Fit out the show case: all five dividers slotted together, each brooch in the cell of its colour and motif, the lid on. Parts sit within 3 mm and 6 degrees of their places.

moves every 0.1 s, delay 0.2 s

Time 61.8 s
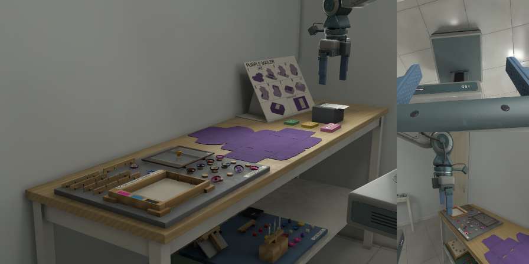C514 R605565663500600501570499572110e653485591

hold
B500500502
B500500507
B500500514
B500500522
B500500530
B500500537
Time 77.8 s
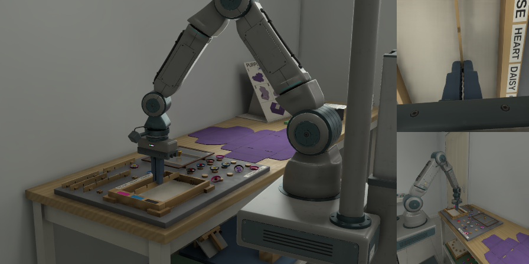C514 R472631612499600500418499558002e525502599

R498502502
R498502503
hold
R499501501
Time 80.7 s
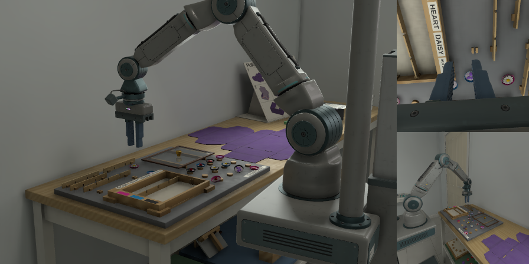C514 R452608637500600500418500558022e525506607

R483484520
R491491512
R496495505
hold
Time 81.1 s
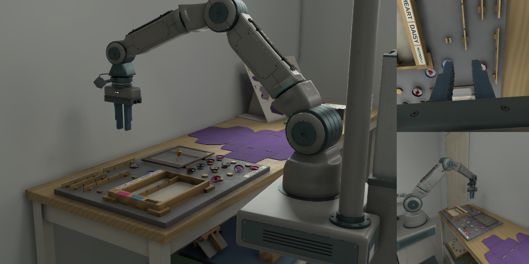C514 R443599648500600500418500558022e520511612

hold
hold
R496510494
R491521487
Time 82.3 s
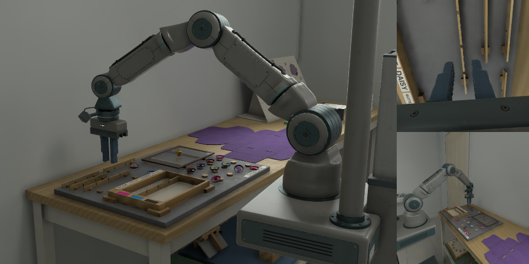C514 R434624635500600500418500558022e508522611

R498520498
R500514500500500500496
R500507500
R500503500500500500496
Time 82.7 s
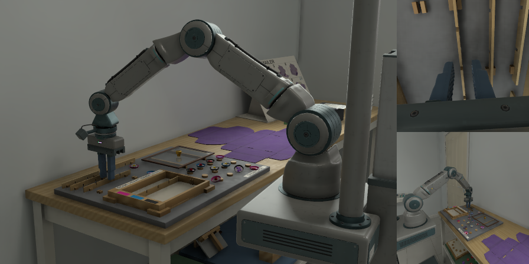C514 R432635633500600500418500558022e504528611

hold
R500500500500500500496
hold
R500499500500500500497
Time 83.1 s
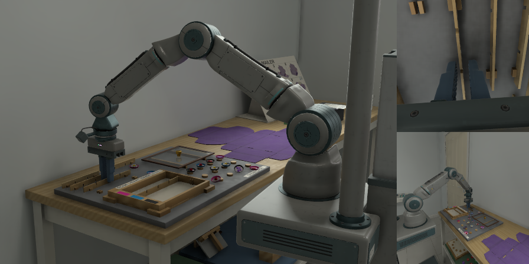C514 R432636633500600500418500558011e503529611

hold
R500499500500500500497
R500500500
R499499501
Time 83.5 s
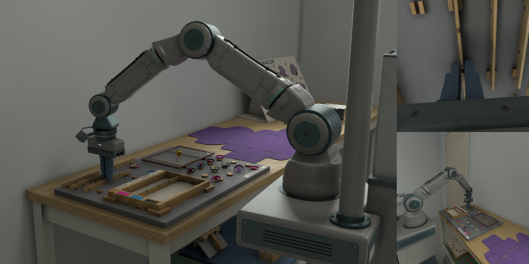C514 R432636633500600500418500558003e503529611

R499491501
R501481500
R507476496500500501506
R517479490500500500500
R529482482
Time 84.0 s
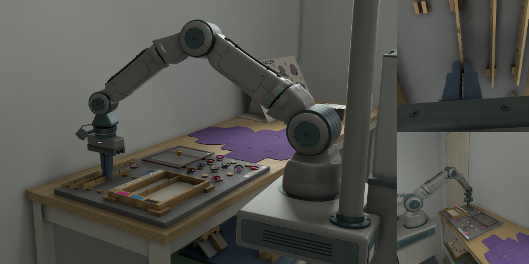C514 R432633633500600500418500558002e504527611

R540484475
R550489469e530462479
R555496466
R556500465
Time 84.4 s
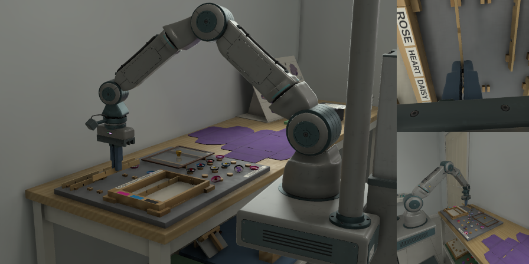C514 R443625626500600500418499558003e513515607

R555500466
R551500468
R544500472
R532501479
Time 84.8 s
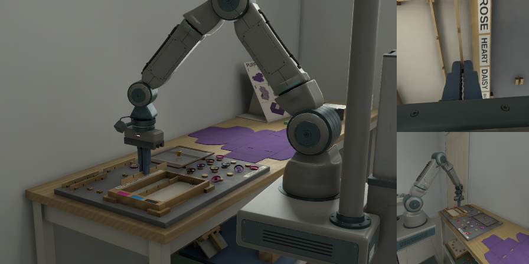C514 R465624612499600500418499558003e526502598

R521500487
R510500494
R504500498
hold
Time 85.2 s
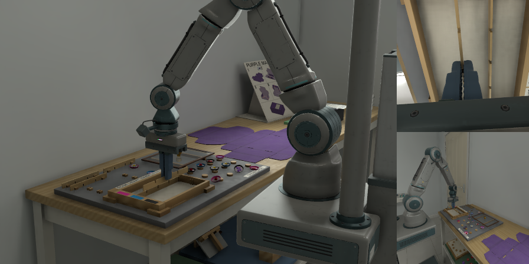C514 R479624603500600500418500557003e534496593

hold
R504506506502500499500
R508512511503500498500
R507513509
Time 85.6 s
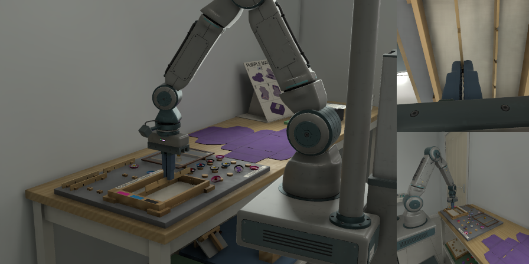C514 R480624603500600500418500557003e534495592

R503509503502500500500
R499505498501500500500
R498503496
R498505498498500501500
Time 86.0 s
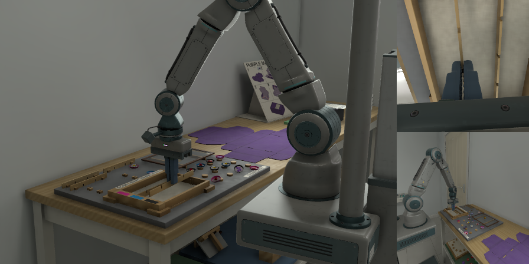C514 R482628606502600503418500558003e531497593

R499507500497500503500
R500506500
R500502500
hold
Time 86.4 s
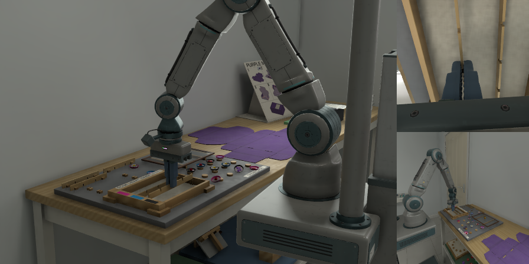C514 R482631605500600501418499557003e530498594

hold
R500502501
R499502502
R498501503
R497502503500500500500
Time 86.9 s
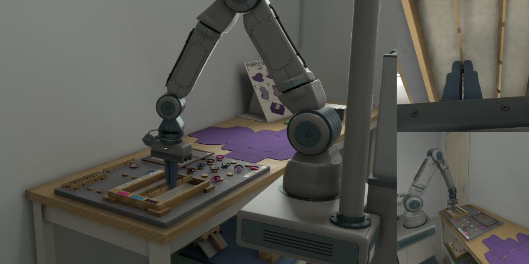C514 R482631605499600500418499557003e530498595

hold
R498502501
R499504501
R500508500
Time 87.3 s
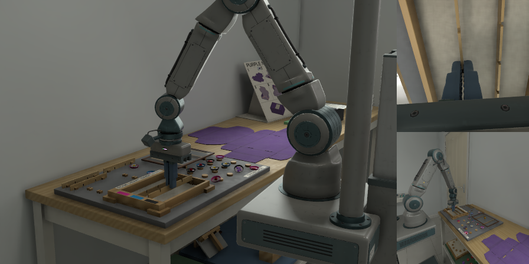C514 R481631605500600500418500557003e530499595

R500509500
R500508500
R500504500
hold
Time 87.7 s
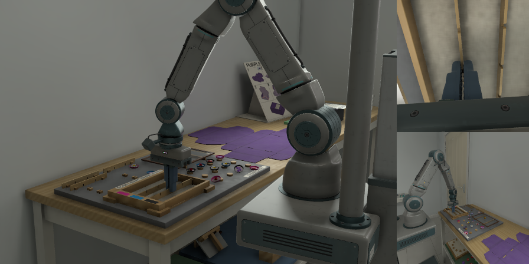C514 R481634605499600500418499557003e528500596

hold
R500501500500500500510
hold
hold
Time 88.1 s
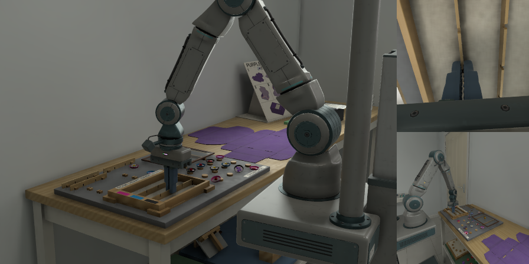C514 R481635605499600500418499557005e527500596

hold
R501493500
R501481500
R497476502500500500509
R489481507
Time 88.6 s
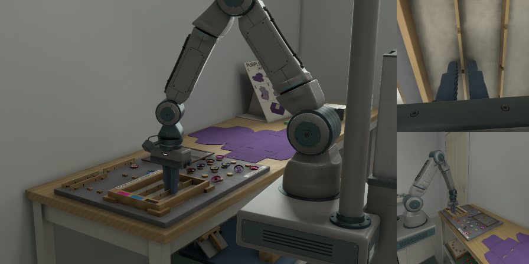C514 R481634605499600500418499557013e528500596

R477489513
R465494519
R456494525
R450491529
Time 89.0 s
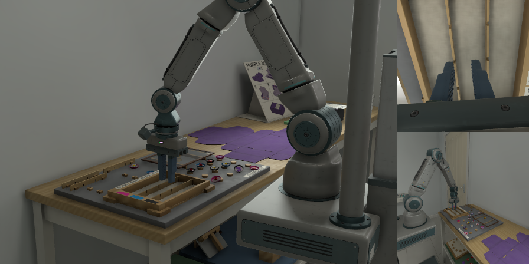C514 R477626608499600500418499557022e531498596

R447488531
R445488531500500500500
R445488531
R445488531
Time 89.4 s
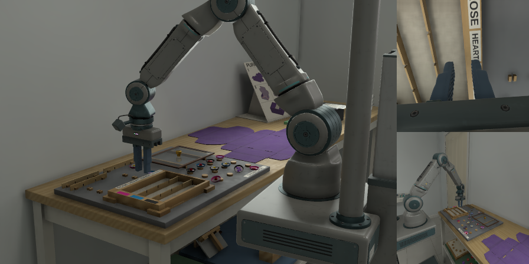C514 R458623619500600500418500558022e522505602

R448488529
R452490527
R462492522
R473494515
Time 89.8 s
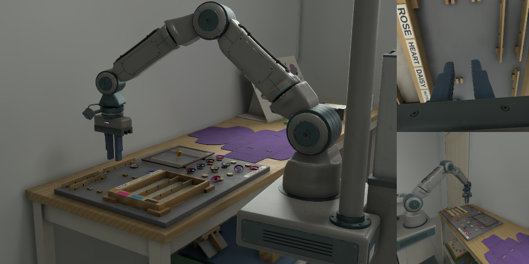C514 R436618631500600500418500558022e511518608

R485495509
R493498504
hold
R500500500500499500500
